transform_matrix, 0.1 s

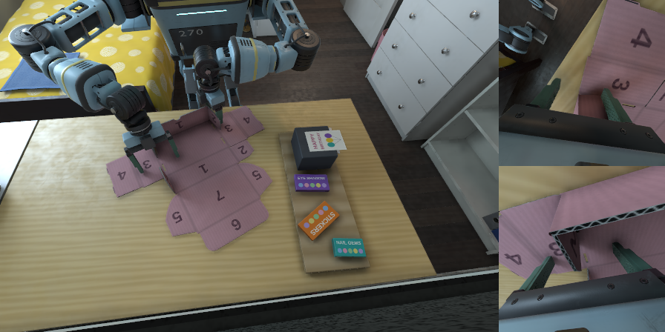R 607 -219 17, 31 11 -94, -32 95 0, 109. L 440 -15 25, 0 0 -100, 94 33 0, 77. Base. Camera 1057 -25 653, -50 12 -86, 21 98 2
right matrix: -0.893 -0.323 0.312 0.607 -0.305 0.946 0.107 -0.219 -0.330 0.001 -0.944 0.017; gripper: 0.109
left matrix: -0.331 0.944 0.001 0.440 0.944 0.331 0.003 -0.015 0.003 0.002 -1.000 0.025; gripper: 0.077
base: 0.000 0.000 0.000

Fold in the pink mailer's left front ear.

right matrix: -0.898 -0.323 0.298 0.608 -0.305 0.946 0.106 -0.219 -0.317 0.005 -0.949 0.003; gripper: 0.110
left matrix: -0.331 0.944 0.001 0.457 0.944 0.331 0.003 -0.040 0.003 0.002 -1.000 0.024; gripper: 0.078
